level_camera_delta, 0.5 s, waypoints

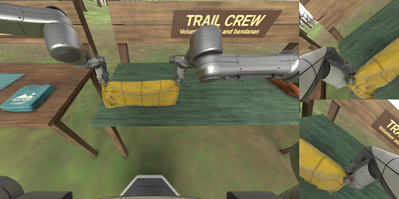R 138 304 415, 0 100 0, 0 0 100, 0, tips 17 40 135, 25 54 136, 9 56 136, -11 51 132. L -221 304 412, 0 100 0, 1 0 -100, 0, tips 17 -40 135, 26 -54 136, 10 -56 136, -11 -51 132. Base. Head 0 46. Camera 1321, 0 72 69, 100 0 0

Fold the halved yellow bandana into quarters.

R501499500500500500500t505540479i494477488m496487493r500500500 L501499500500500500500t506458478i492524488m496513493r500499500
